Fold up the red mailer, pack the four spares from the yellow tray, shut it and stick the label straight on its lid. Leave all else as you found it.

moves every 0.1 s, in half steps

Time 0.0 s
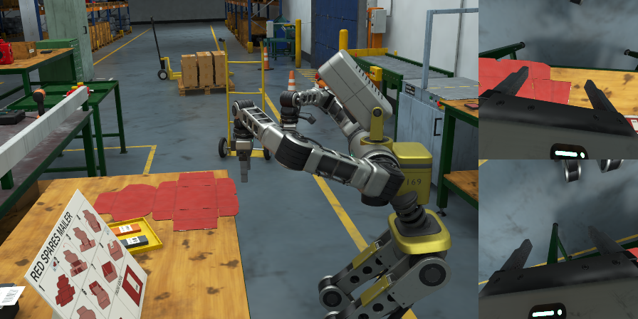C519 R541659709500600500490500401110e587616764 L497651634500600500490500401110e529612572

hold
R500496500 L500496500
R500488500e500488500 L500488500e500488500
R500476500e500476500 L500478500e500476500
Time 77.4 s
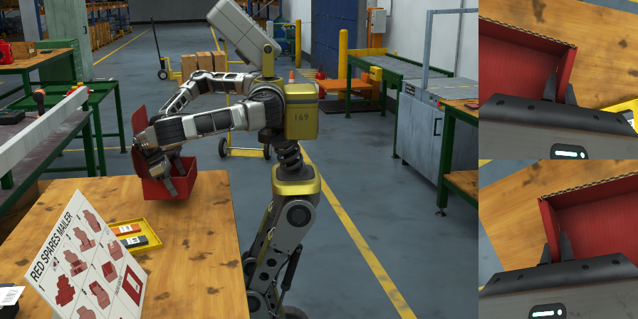C519 R437674710535594497494499400009e455595767 L436673652542591498498499400010e444601592

R478532499 L480532499
R480544499 L480544499
R486548499 L488548499
R494542500 L494542500
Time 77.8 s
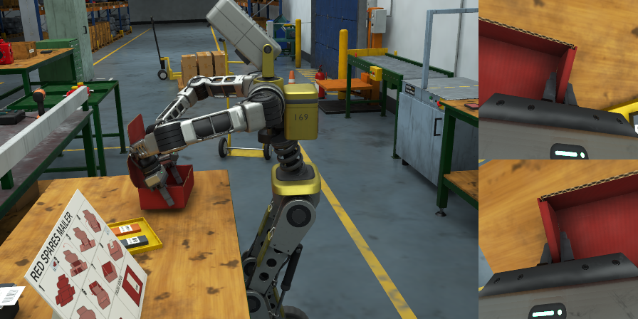C519 R434684710536593498495500400009e453600763 L433682652542591498497499400010e444606595

R498530500 L498530500
R500516500 L498516500
R500506498500500500517 L500506500500496500516
L500504500
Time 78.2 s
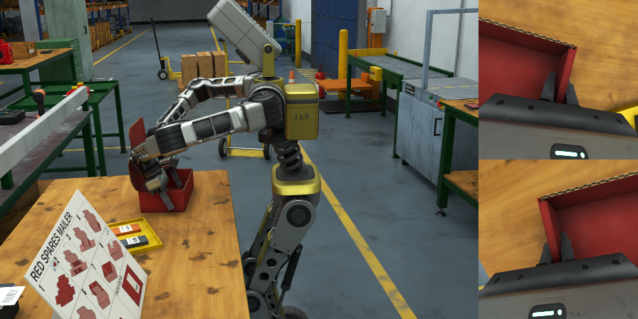C519 R434686710534594498494500400024e453602763 L432685652541591498498499400025e444608596

L500504500500498498500
hold
L502502498
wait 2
R500468502500500498504 L502472500500500496504
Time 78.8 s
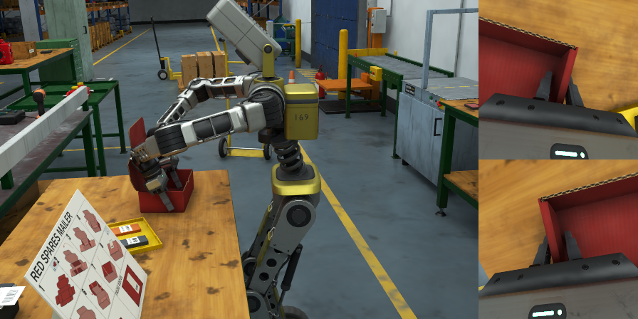C519 R434686710534594497494499400026e453602763 L432685652541591498498499400026e444608596

R498432502 L500442500
R498414500 L500422500e497456490
R502418506500500500504 L498420494498498502540
R500432532501500514500e525448541 L474434466497490510500
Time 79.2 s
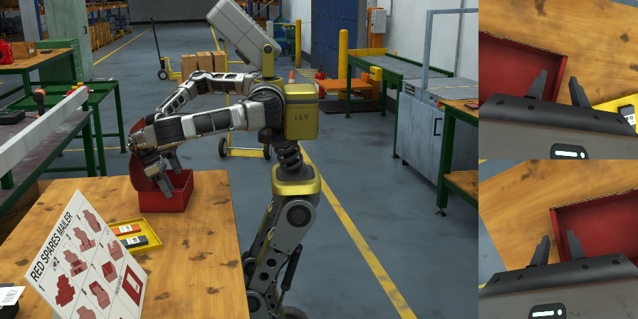C519 R433670710534594497494499400034e455594767 L432670652541591498499499400059e444600593

R500448562504500528500 L448452435495480516500
R497468584504502536500 L425472416493474522500
R494488591502502536500 L408488411493472524500
R493500581502500530500 L398500412493472524500
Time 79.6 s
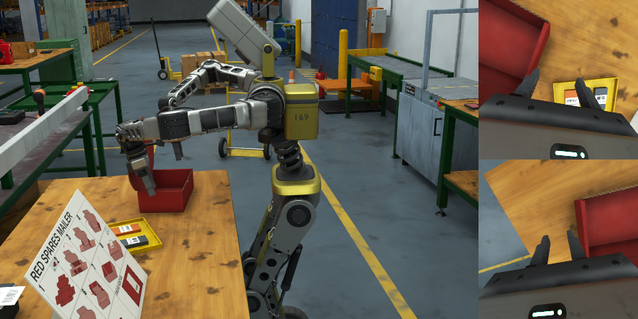C519 R433663727510599499493500400034e467586783 L417663636527596500517496401070e449594583

R492502561501500522500 L395504414492472527500e509490485
R494502534503500512500 L393508418492472527500e498496500
L393510424492474525500e495500510
L398516432493476524500
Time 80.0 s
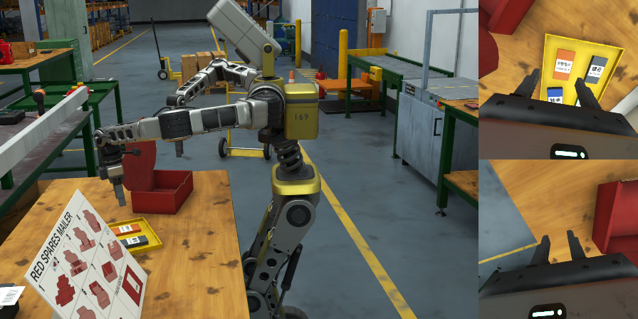C519 R432663735500600500494500400034e474586789 L394665618509600499538495407070e449594582

R500500500 L402518440493476524500
L413522449493478520500
L423524459493482518500
L442532470495486516500
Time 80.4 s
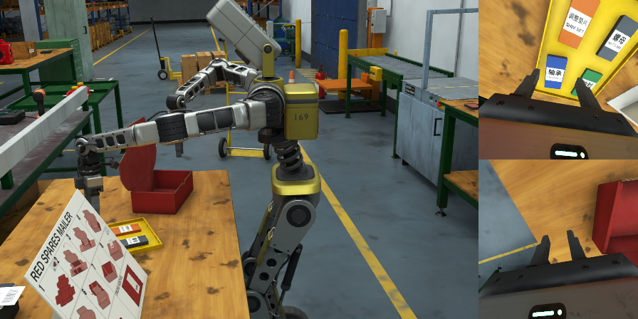C519 R432663735500600500494500400034e474586789 L375669606494600494553498415070e446598589

L461534482497490512500
L480522493497494508500
L494508500498498504500
hold
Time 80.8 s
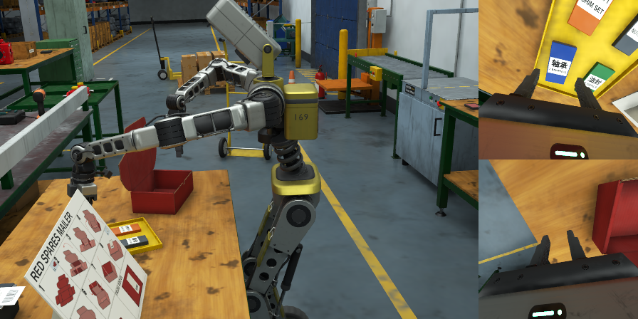C519 R432663735500600500494500400034e474586789 L370673604489599492557500418070e444601592

hold
hold
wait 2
L502500498
hold
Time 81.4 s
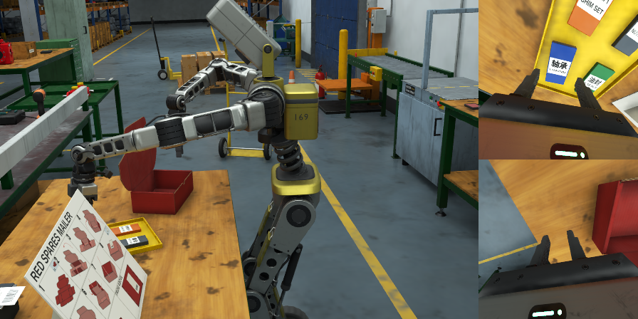C519 R432663735500600500494500400034e474586789 L370673604488599492557500418070e445601592

hold
hold
L498530498
L498558498500502500500
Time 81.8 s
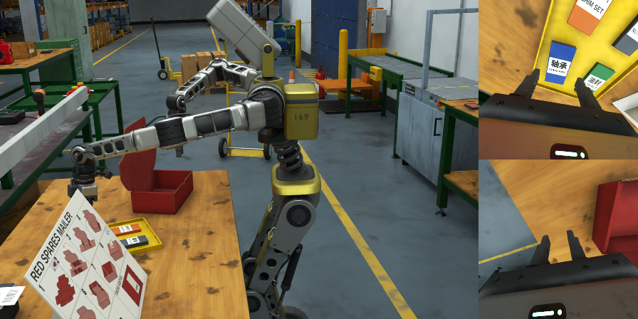C519 R432663735500600500494500400034e474586789 L370675603488599492557500418070e444603593

L500564498
L500550500
L500532500
L500516500500500500460
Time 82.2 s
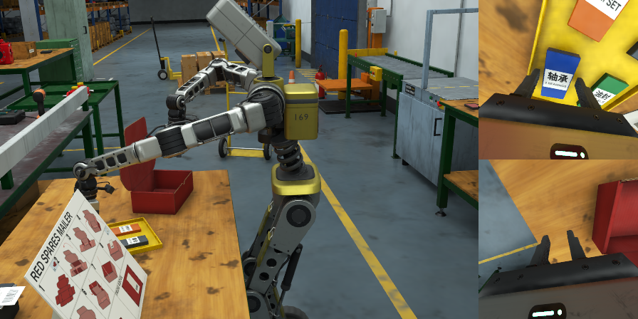C519 R432663735500600500494500400034e474586789 L370687603488599492556500417070e444610597

L498506502500500500460
L498502504500500500460
L500502502500500500490
L500498502500500500490
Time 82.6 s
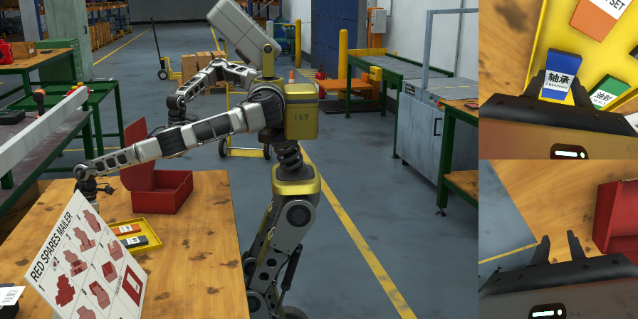C519 R432663735500600500494500400034e474586789 L370687603488599492556500417052e444610598

L500484500500500500490
L504466500e499470480
L522452499500504500500
L546448497500510500500
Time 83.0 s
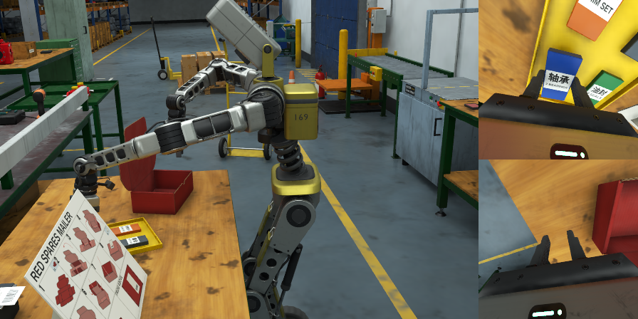C519 R432663735500600500494500400034e474586789 L372681603488599492555500417052e445604592

L560450496500512500500
L576454503500514500500
L595462514500516498500
L610466529500516498500
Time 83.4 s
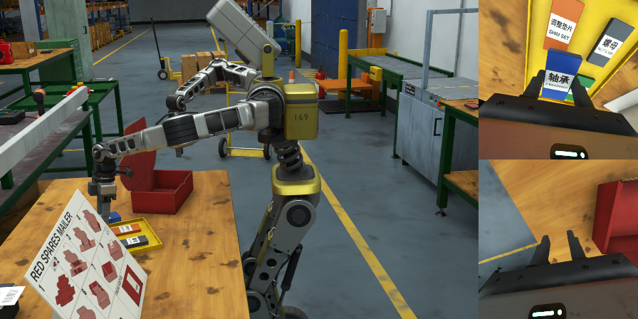C519 R432663735500600500494500400034e474586789 L388672604487599493546500411052e455596574

L619468549502518500500e551474445
L619472571502522500500e534478466
L610478591500522498500e509484491
L593482610500522498500e481488519
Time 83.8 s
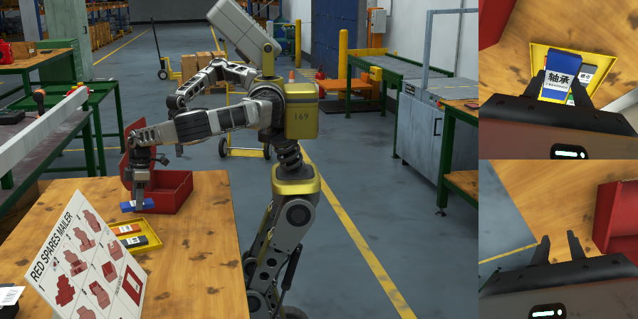C519 R432663735500600500494500400034e474586789 L413666619486599496533500406052e462591566

L576488624500522498500e455492549
L558490631500522500500e440494570
L542492634500520500500e435498586
L528494631502520500500e438500602
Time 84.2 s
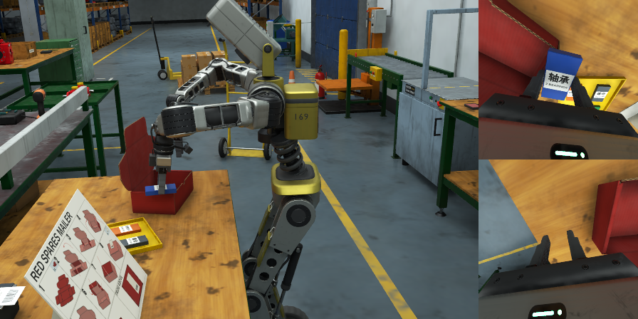C519 R432663735500600500494500400034e474586789 L426664646486599497517500402052e451590580

L518496627502520500500e446502606
L509498620502518500500e458504603
Re502500500 L501500610500516500500e466508600
L494500601500514500500e478508592
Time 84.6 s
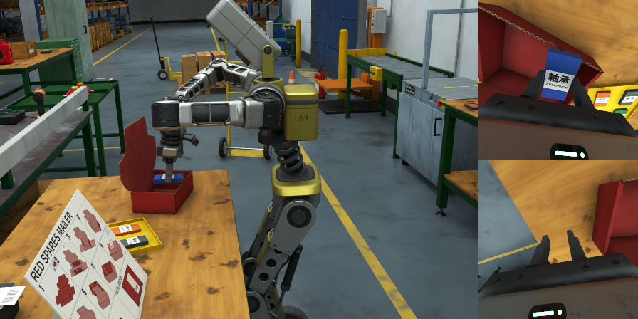C519 R432663735500600500494500400034e474586789 L428664672486599499504499400052e441591603

L491500589502514500500e485510583
L491504577502512500500e492510567
L488504561502510502500
L491506543500506502500
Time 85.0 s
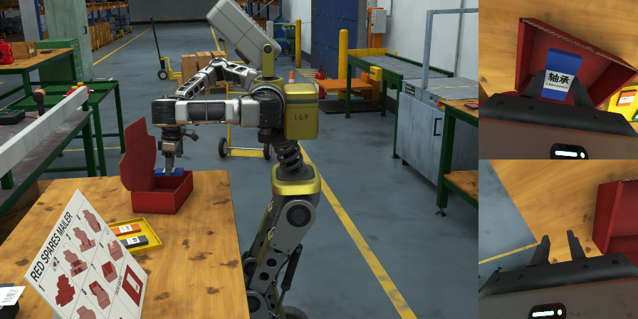C519 R432663735500600500494500400034e474585789 L426665689486599501495500400052e439593618

hold
L500500504500502500500
hold
hold
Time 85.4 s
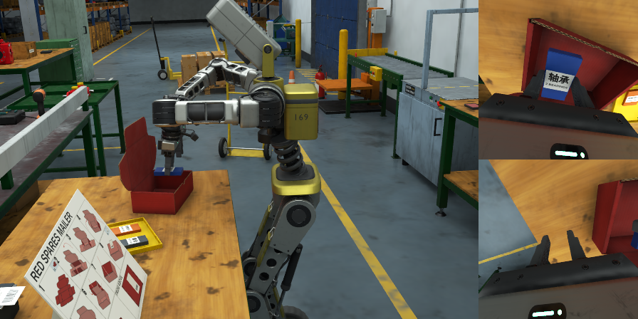C519 R432663735500600500494500400034e474585789 L426666691486599501493500400052e439594621

L491498491500512500500
L483502483500524500500
L487524487500520500500
L496550496
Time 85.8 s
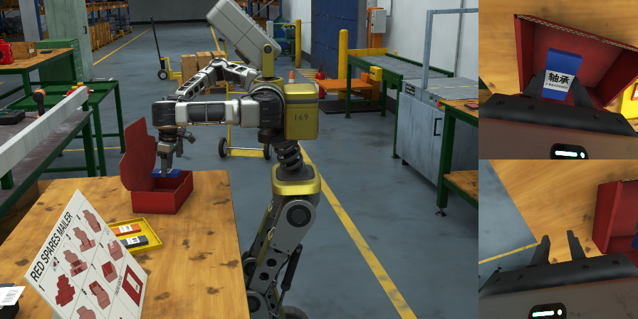C519 R432663735500600500494500400034e474585789 L423668689487599502482500402052e439595618

L500562502
L500560500e501528512
L500558498
L500554500
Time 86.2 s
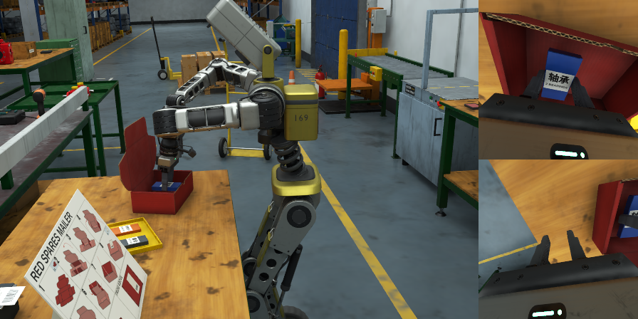C519 R432663735500600500494500400034e474586789 L423681689486599502481500402052e439602620

L500540502
L500524500
L500510500
L500504500500500500514
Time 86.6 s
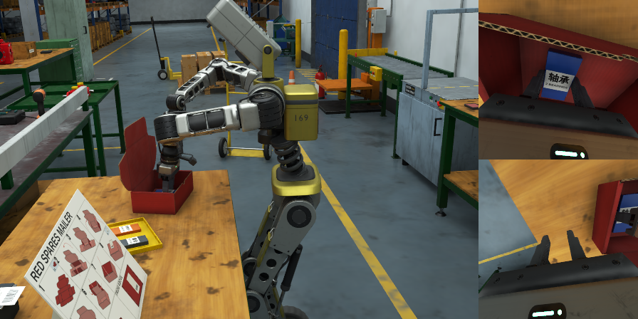C519 R432663735500600500494500400034e474586789 L423687689486599502481500402052e439606621

L500502500
hold
hold
L500496500
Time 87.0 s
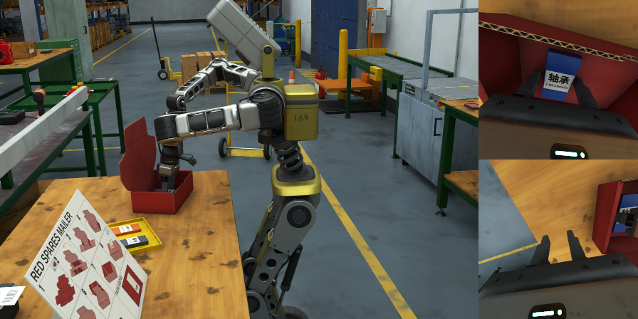C519 R432663735500600500494500400034e474586789 L423688689486599502481500402066e439606621

L500474500
L500448500
L500426498e495452490
L500418492500498500509
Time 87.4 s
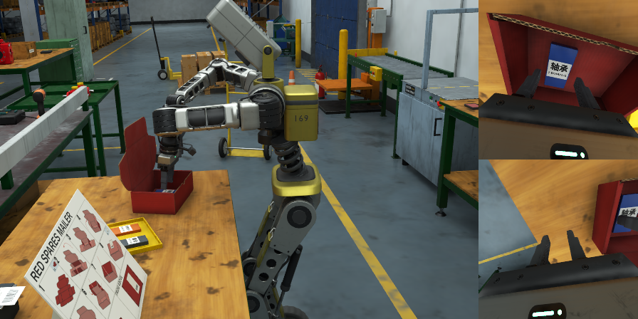C519 R432663735500600500494500400034e474586789 L423675689486599502481500402068e439600620

L495430454500492500500
L487450413500486500500
L479470385500484500500
L474484375500484498500e527482390
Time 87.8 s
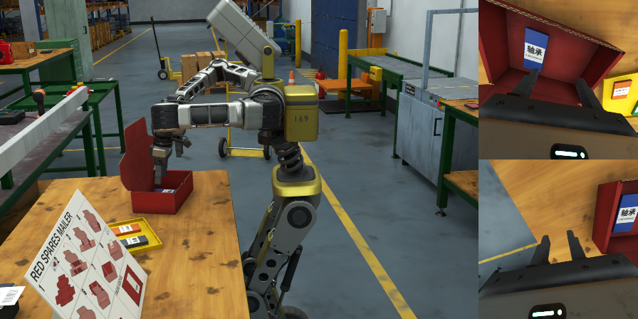C519 R432663735500600500494500400034e474586789 L420666669486599501491500400075e441593603

L468492370500482498500e536482396
L462494368500482500500
L458496368500482500500
L454496369498480500500
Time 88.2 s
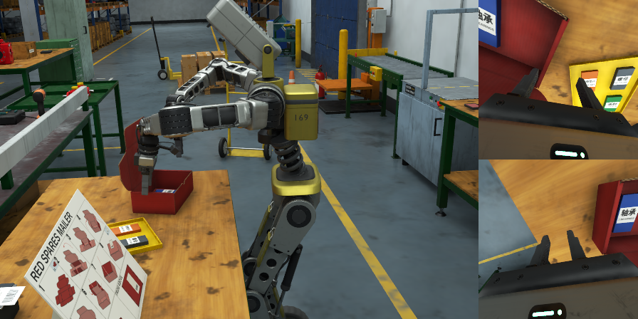C519 R432663735500600500494500400034e474585789 L412664641486599500505501400075e450591581

L450500371498480500500e546502435
L448502375498482500500e541498449
L446504379500482500500e536502460
L445506385500482500500e522508475
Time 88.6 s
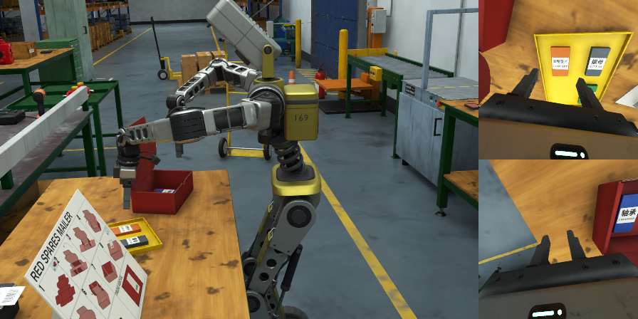C519 R432663735500600500494500400034e474586789 L400665614486599498519501402075e459591569

L443506391498484500500e515504485
L444510397498484500500
L444510407500486500500
L447514417500486500500
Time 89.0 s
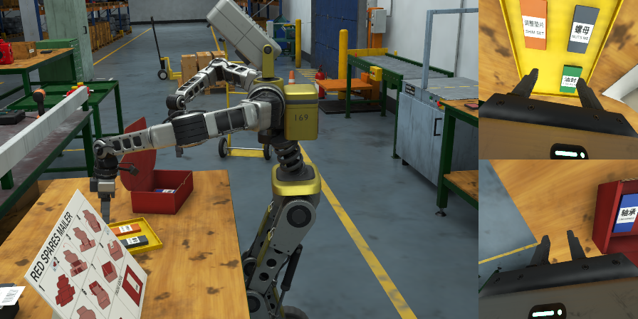C519 R432663735500600500494500400034e474585789 L388667592487599497530501405075e460594568

L452518429498488502500
L456520441498490502500
L465524456500492500500
L476528471500492500500
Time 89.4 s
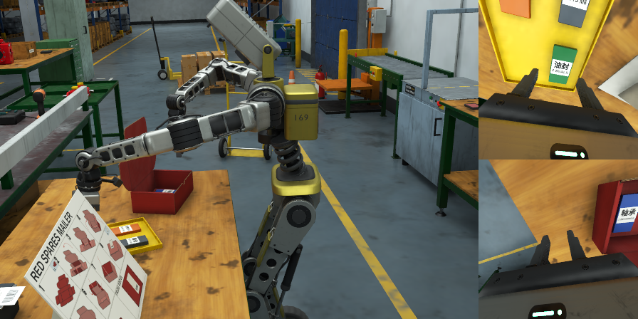C519 R432663735500600500494500400034e474585789 L380672580488599496537500407075e456598572

L487520487
L496506496
hold
hold
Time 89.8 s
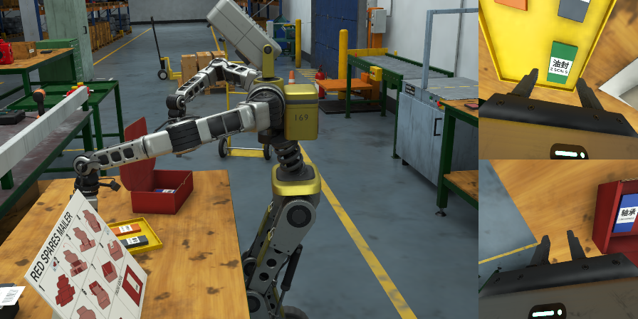C519 R432663735500600500494500400034e474585789 L379673579487599495538500408075e455600574

L498534496498498500500
L494566494498496500500
L496566496e489530523
L498544500e491518517
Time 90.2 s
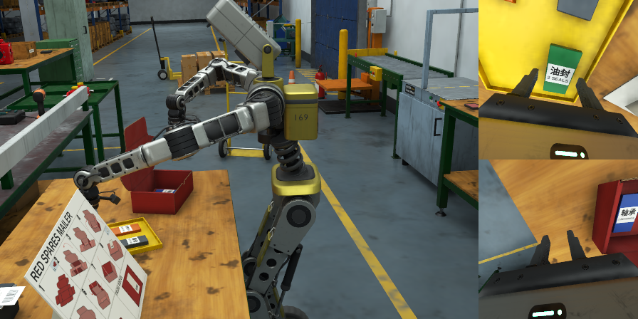C519 R432663735500600500494500400034e474585789 L378685579488599494540500408075e453605578

L500524500
L500514500500500500460
L500506500500500502460
L500502500500500500460
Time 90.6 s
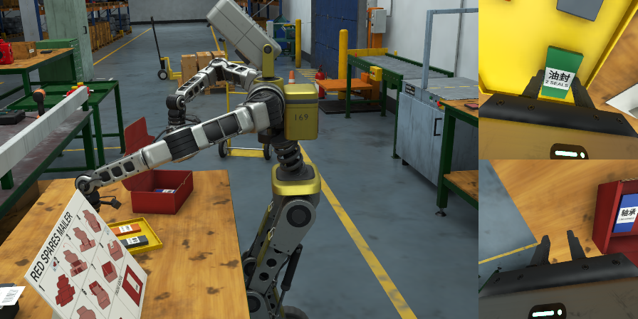C519 R432663735500600500494500400034e474585789 L378687579487599494540500408053e453607579

L502502498500500500490
L500502500500500500490
L500502500500500500490
L500498500
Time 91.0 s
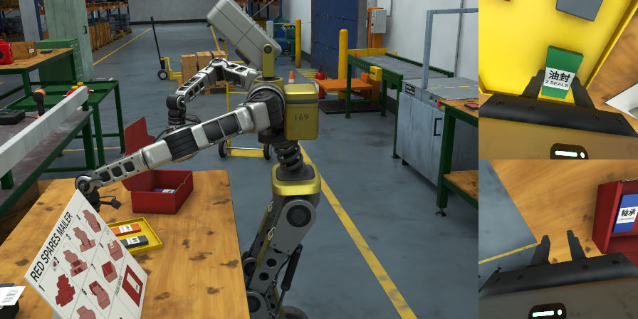C519 R432663735500600500494500400034e474585789 L378687579487599494540500408053e452607579

L500484500
L504464504
L523442523500508500500
L549432547502516500500
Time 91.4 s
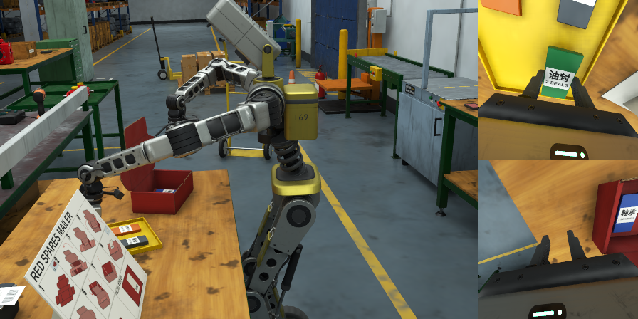C519 R432663735500600500494500400034e474585789 L382678582487599495536500407053e455602574

L568440570502520500500
L578454587500520498500e536462460
L580466599500520498500e523470479
L579474605500520498500e509478491
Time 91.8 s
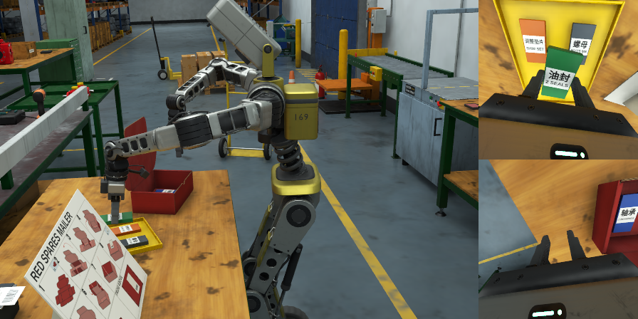C519 R432663735500600500494500400034e474585789 L398669601486599497522500402053e463594565

L575480612502522498500
L569482616502522498500
L561484618500522500500
L553488619500522500500e459490545
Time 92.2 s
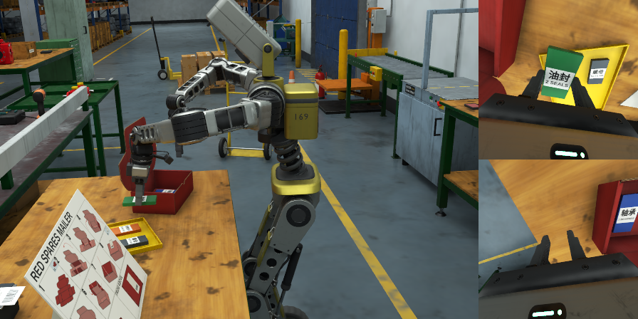C519 R432663735500600500494500400034e474585789 L412665626485599499505500400053e460592568

L545492617502520498500e451490557
L537494612500518498500e452494561
L527496607500518500500e452496569
L518498601502516500500
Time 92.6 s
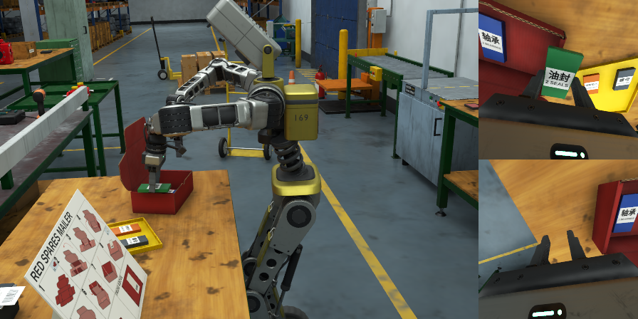C519 R432663735500600500494500400034e474585789 L419664650486599501491499400053e450590581

L510500590502514500500
L505504578500512500500
L498506564500512500500
L495506550502510500500
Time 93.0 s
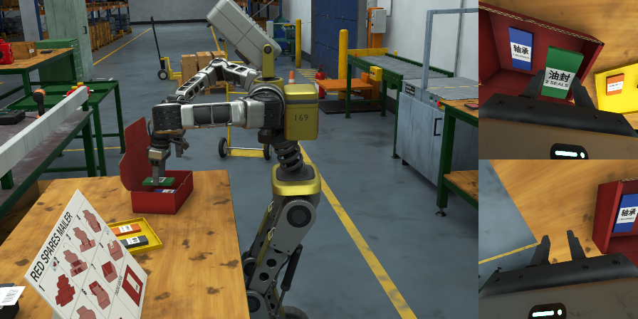C519 R432663735500600500494500400034e474585789 L420665666487599502482500402053e443592595

L496506526
L498502508
hold
hold
L500526498
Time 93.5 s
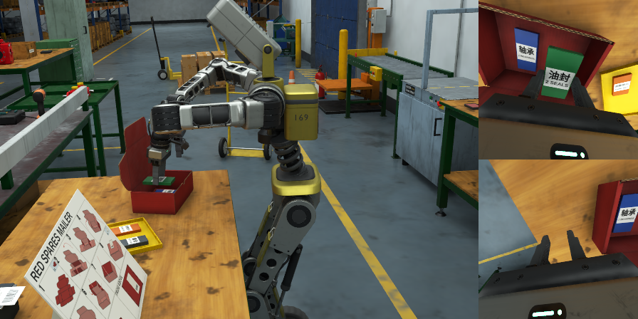C519 R432663735500600500494500400034e474585789 L420666668487599503481501402053e442593598

L500552500e495518510
L500564500e497526512
L498560500
L502560500
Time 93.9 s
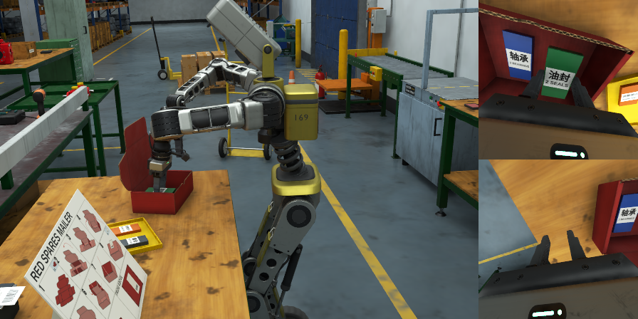C519 R432663735500600500494500400034e474585789 L419678668487599503481500402053e442598600

L500556500
L500542500
L500524500
L502510500
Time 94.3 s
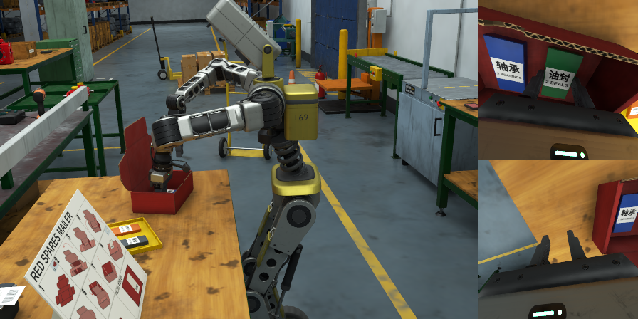C519 R432663735500600500494500400034e474585789 L420687668487599503481501402053e442604602

L500502500498500500515
hold
L500500500500500500500
hold
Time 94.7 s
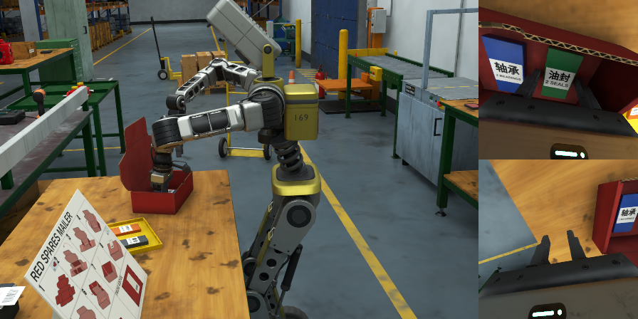C519 R432663735500600500494500400034e474585789 L420688668487599502481500402068e441604602

L500496500
L500476500
L498450500
L500426500e499454490
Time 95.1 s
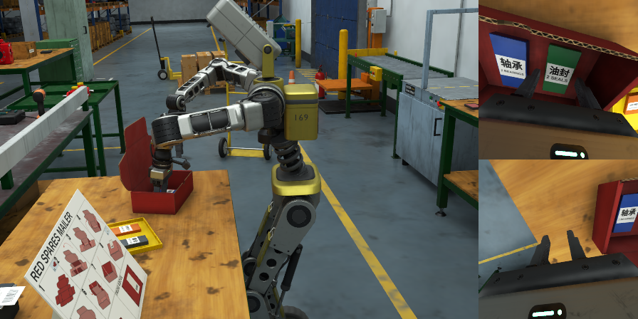C519 R432663735500600500494500400034e474585789 L419682668486599503481500402068e442602601

L500412496500498500504
L498402472500488498500
L496402442502478494500
L488420407502470492500
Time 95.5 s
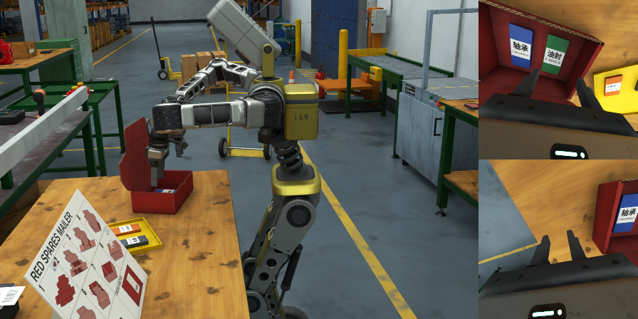C519 R432663735500600500494500400034e474585789 L419662662488599502490501401072e444590593

L478444379500468492500e548470409
L468470366500468492500e553482415
L458490366499470490500
L446516379500470492500
